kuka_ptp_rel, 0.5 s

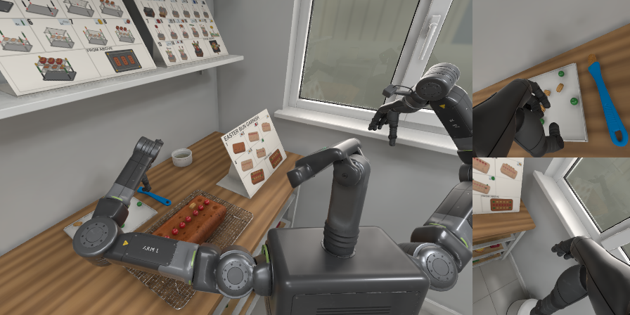R joints 139 52 -66 96 -87 115 -135, 422 -276 350, 0 0 -100, 100 0 0, 96, tips 15 -12 123, 21 106 124, 4 106 125, -13 107 122, -28 104 102. L joints 146 81 -117 94 65 -106 80, 433 585 111, -3 -9 -100, -21 -97 9, 16, tips 17 -25 106, 17 -68 107, 6 -44 74, -10 -40 66, -22 -39 60. Torso joints 169. Base. Camera -256 229 679, 85 -2 -52, -3 -100 0

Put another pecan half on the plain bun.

L: PTP_REL {A1 -12.60, A2 -4.65, A3 -2.81, A4 -17.88, A5 -3.42, A6 13.23, A7 5.22}
L: GRIP(15.3)
